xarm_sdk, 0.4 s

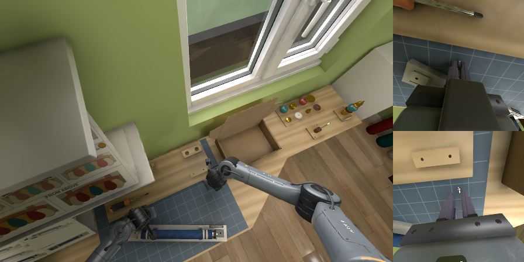R 290 -82 56, 0 0 -100, 48 -88 0, 20. L 139 232 19, 0 0 -100, 40 -92 0, 10. Base. Head 0 69. Camera 216 0 987, 36 0 -93, 0 -100 0
right.set_servo_cartesian([290.3, -81.8, 56.1, 179.9, 0.0, 28.6])
right.set_gripper_position(182)
left.set_servo_cartesian([138.8, 231.5, 19.4, 179.9, -0.2, 23.7])
left.set_gripper_position(87)
base.move(0.0, 0.0, 0.0)
head.move(0.0, 68.8)

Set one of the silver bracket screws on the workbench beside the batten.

right.set_servo_cartesian([304.9, -80.9, 40.3, 180.0, -0.2, 28.5])
left.set_servo_cartesian([138.8, 231.4, 14.4, 180.3, -0.4, 23.7])
left.set_gripper_position(177)
base.move(-0.2, 0.0, 0.0)
head.move(-0.1, 68.7)
